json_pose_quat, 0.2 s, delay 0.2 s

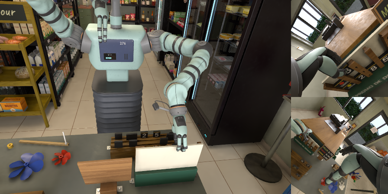R 403 -40 540, 0 0 -100, 100 0 0, 81, tips 13 -10 103, 18 89 104, 3 90 105. L 637 218 204, 14 4 -99, -99 -5 -14, 19, tips 12 -22 104, 18 -52 105, 3 -54 105. Base. Camera 1074 8 701, -83 14 -53, 14 99 5
{"right": {"position": [0.403, -0.040, 0.540], "rotation": [0.001, 0.707, 0.707, 0.000], "gripper": 0.081, "thumb": [0.013, -0.010, 0.103], "index": [0.018, 0.089, 0.104], "middle": [0.003, 0.090, 0.105]}, "left": {"position": [0.637, 0.218, 0.204], "rotation": [0.063, -0.725, 0.685, -0.035], "gripper": 0.019, "thumb": [0.012, -0.022, 0.104], "index": [0.018, -0.052, 0.105], "middle": [0.003, -0.054, 0.105]}, "base": [0.000, 0.000, 0.000]}

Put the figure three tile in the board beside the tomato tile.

{"right": {"position": [0.404, -0.040, 0.540]}, "left": {"position": [0.639, 0.218, 0.164], "gripper": 0.032, "thumb": [0.014, -0.016, 0.103], "index": [0.018, -0.061, 0.105], "middle": [0.003, -0.061, 0.105]}}
